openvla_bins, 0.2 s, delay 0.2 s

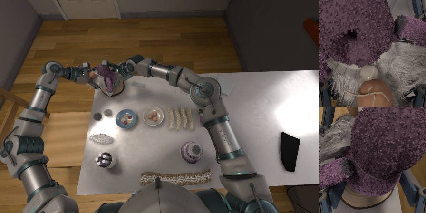R -255 -152 754, -71 13 70, 2 -98 20, 78. L -305 -146 755, 65 2 76, 19 97 -18, 76. Base. Camera 705, 0 -43 -90

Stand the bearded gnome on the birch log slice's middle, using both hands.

128 133 135 128 128 128 155 128 133 134 128 128 128 154 128 128 128
